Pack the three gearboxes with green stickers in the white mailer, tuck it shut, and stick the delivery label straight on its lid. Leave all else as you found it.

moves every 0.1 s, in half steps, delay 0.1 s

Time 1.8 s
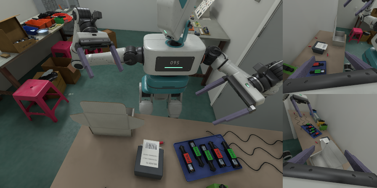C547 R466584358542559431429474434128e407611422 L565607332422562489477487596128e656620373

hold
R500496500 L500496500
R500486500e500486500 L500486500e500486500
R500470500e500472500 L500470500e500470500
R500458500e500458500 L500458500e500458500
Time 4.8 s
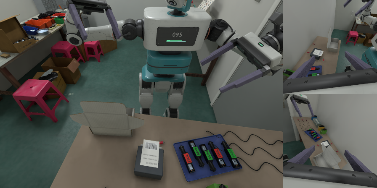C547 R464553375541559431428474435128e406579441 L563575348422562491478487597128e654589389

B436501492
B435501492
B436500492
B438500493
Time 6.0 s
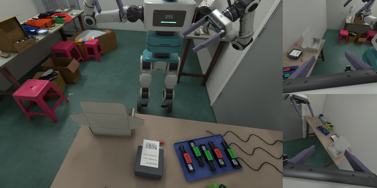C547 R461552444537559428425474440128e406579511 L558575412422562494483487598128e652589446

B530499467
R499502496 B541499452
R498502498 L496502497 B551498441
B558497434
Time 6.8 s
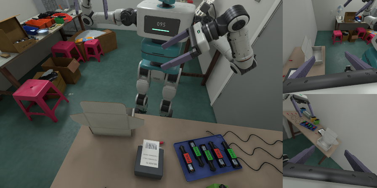C547 R438553435517559421411474462128e403580515 L522575378423562516510487599128e618589381

B540498453
R502498502 L502498502 B529499467
R504498501 B515499482
L504498503
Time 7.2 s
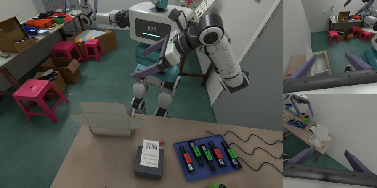C547 R421553433503559419406474477128e401580517 L495576362427562529527487595128e595588353

R504498503
hold
hold
hold
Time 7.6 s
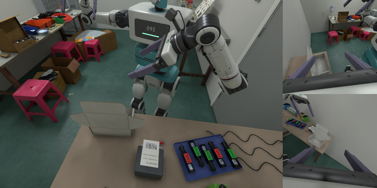C547 R421553434502559419406474478128e401579518 L494575362427562530528487595128e593588352

hold
hold
R499514496501494494460 L517506494502494498500
R495530491502486488460 L536514489504488497500
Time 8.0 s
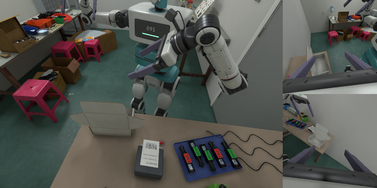C547 R421553433503559419406474478128e401579518 L494575362427562529527487595128e593589352

R491546489502480482460 L555520483505482495500
R489556489503476478460 L567526479507476493460
R490560487503474476460 L576530474507474493460
R490562485501474474460 L580532474509474493460
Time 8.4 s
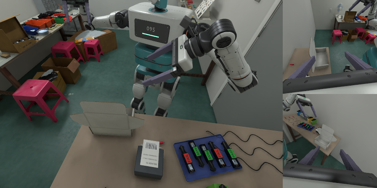C547 R419564431524559423408488462088e403589517 L507580357426564521511482598128e606590356

R492562483501472474460 L582532474509472493500
R494560483501474476470 L580530474509472491460
R498552486500478482500 L569526479507478493460
R502542486500482486500 L557522483505482495460
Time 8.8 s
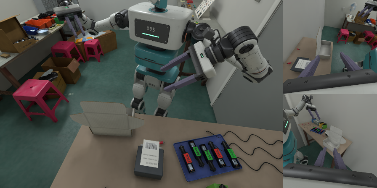C547 R418577427550552431417506444030e406599516 L524587352426567509490475596088e627587369

R502536486500484488500e503504504 L550520484505484495460
R504532486498486488500 L542516489505488495471e559384572
R506530487497488490500 L536514491505490495500e544352576
R506526489497490492500 L534514488503488496500e524392564
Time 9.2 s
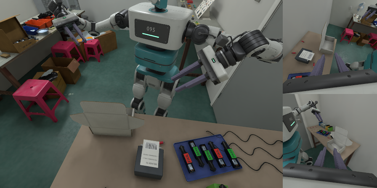C547 R418585424563545437425512434030e407601516 L534591349428569504479472594042e642571384

R506526487497490492500 L536512485502486498500
R506526487497488492500 L536514487504488497500
R511534481496484487500 L544518486505484495500
R520550470494478483500 L559526480505476493500
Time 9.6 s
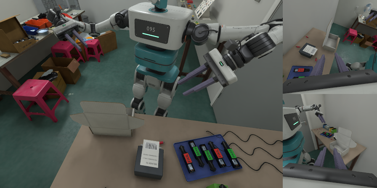C547 R420590421572539442433516428030e407602515 L542594346429570499469470591042e646554395

R530562459490474481500 L570532475505472491500
R537566452490472481500 L570536473507472491500
R545568447490470483500 L568536473505470491500
R552566442490470487500 L566536472506470489500
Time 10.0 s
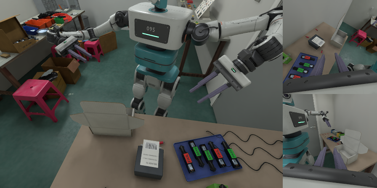C547 R427604412587524457452519414030e405606506 L557601340435575488450469581042e647545407

R559562437491470491500 L562536474506472489500
R559560435492472499500 L558538473506472489500
R557560435493472507500 L556538475504470488500
R553556434496472516500 L556536475504470488500
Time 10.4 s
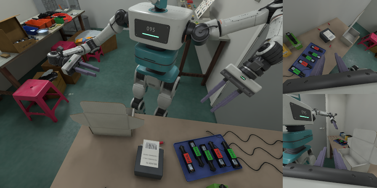C547 R439617398596517477474514404030e408617483 L570609335445580478431471566042e646539412

R541550437497476524500e503478402 L553536477504472488500
R519542444498480530500e490456420 L552536475504472486500
R494532455500484534500e484442437 L550536476504472486500
R477524463501490536500e482438449 L548534476502472488500
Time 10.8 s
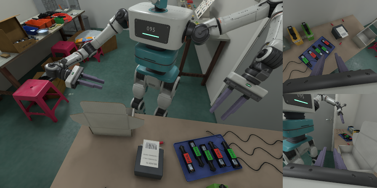C547 R446627385594534494491510401030e409614461 L582617329458586470416476549042e643533413

R466518467501494538500e487446458 L548534476502470488500
R458512470501496538500e491450462 L545536478502470488500
R447502475501498538500e488442470 L545536478502472486500
R436492480501500538500e486438480 L545536478504472486500
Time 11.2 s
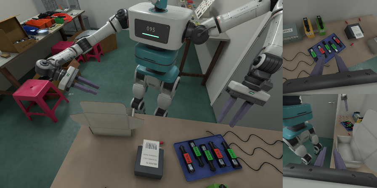C547 R438631378581558500494508401030e407602450 L592625324473589463406484529042e637525408

R425482484501504538500 L547534478504472488500
R417472489499508538500 L547534478502472488500
R408464492499512536500e482436502 L545534478502472488500
R406462494499512536500e484434498 L545536480502470486500
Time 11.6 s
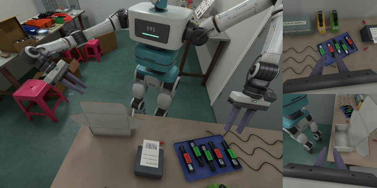C547 R421626375561579497488506401030e404589447 L602633319490592462401492508042e626518398

R408462492499510536500 L541544477502474488500
R410464494502510534500 L532556474501482492500
R424468496500510530500 L521554475501488496500
R444476497499506522500 L511542481
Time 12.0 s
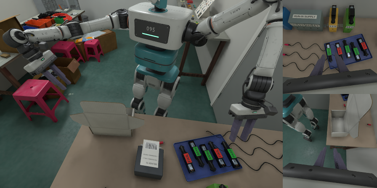C547 R403619374541591494479503402030e402576446 L609642315502593462400499492042e612517382

R464486497500504514500 L503526490
R484492498 L501512496
hold
R500500500
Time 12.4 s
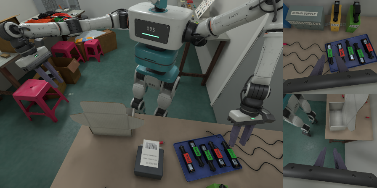C547 R395615374530595492476500403030e402572445 L611648312504593463401500489042e608521375

hold
hold
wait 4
Le517504506
Le533510512
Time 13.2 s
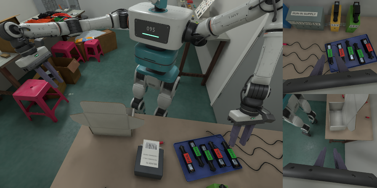C547 R395615373530595492476500403030e402572445 L611648312504593463401500489042e608521375

Le538512515
Le546518518
Le553524523
Le559532526
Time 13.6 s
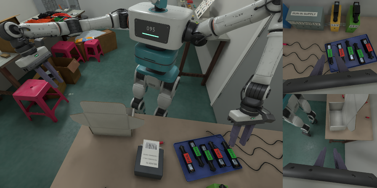C547 R395615373530595492476500403030e402571445 L611648312504593463401500489042e616523379

Le563538528
Le561544528
L502500500e555550527
Le551552527
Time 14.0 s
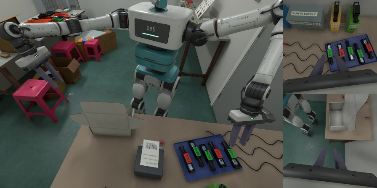C547 R395615374530595492476500403030e402571445 L611648312504593463401500489042e630531385

R500500500 Le545554524
Le540554521
Le532552518
Le526550516
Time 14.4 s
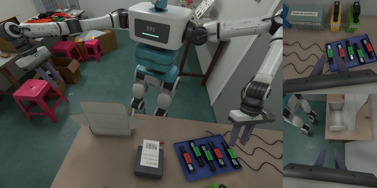C547 R395615374530595492476500403030e402571445 L611648312504593463401500489042e640543391

Le522546515
Le519542513
Le515540510
Le511536508
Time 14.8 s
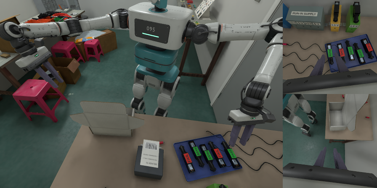C547 R395615374530595492476500403030e402571445 L611648312504593463401500489042e645553394

Le509532507
Le507526507
Le505526505
Le505526505
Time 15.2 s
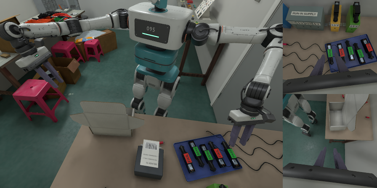C547 R395615374530595492476500403030e402572445 L611648312504593463401500489042e647559396

Le505526505
Le505524507
Le503520504
Le504524503
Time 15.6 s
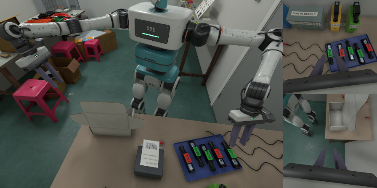C547 R395615374530595492476500403030e402572445 L611648312504593463401500489042e648565397

L500500500
hold
hold
hold
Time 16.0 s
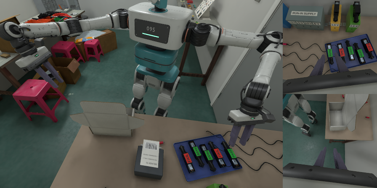C547 R395615373530595492476500403030e402572445 L611648312504593463401500489042e649568398

hold
L501516494500500500497
L500534488
L498550484
L500556482500498500500
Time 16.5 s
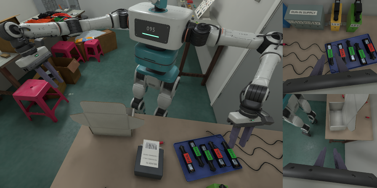C547 R395615374530595492476500403030e402572445 L611652311504593463401500489042e648568396

L502550482
L502542484
L502536486
L502530488
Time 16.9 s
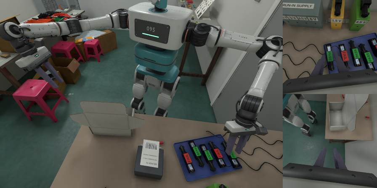C547 R395615373530595492476500403030e402572445 L611663307504593463401500488039e646570390

L501516492
L500504498
hold
L500500502500500500484
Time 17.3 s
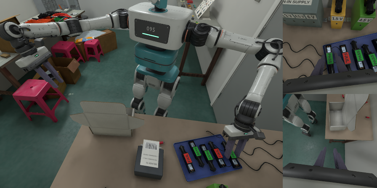C547 R395615373530595492476500403030e402572445 L611667305504593463401500489039e644572388

L500500500
hold
hold
hold
